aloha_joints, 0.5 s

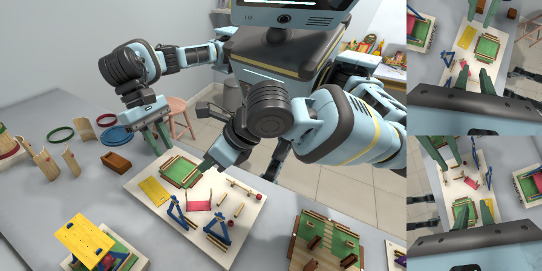R joints 124 9 -69 51 -78 88 -51, 645 -1 984, -4 50 -86, 100 9 0, 26. L joints 126 36 -77 86 -76 77 -24, 602 111 982, 14 -48 -86, -97 -26 -1, 25. Torso joints 324. Base. Camera 839 317 1326, -57 -52 -64, -69 72 2
[2.200, 0.627, -1.344, 1.508, -1.334, 1.349, -0.416, 0.23, 2.172, 0.156, -1.212, 0.896, -1.362, 1.544, -0.887, 0.23, 0.324, 0.000, 0.000, 0.000]

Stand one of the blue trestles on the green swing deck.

[2.201, 0.626, -1.344, 1.511, -1.335, 1.349, -0.413, 0.23, 2.172, 0.160, -1.211, 0.903, -1.361, 1.544, -0.884, 0.23, 0.324, 0.039, 0.072, 0.000]
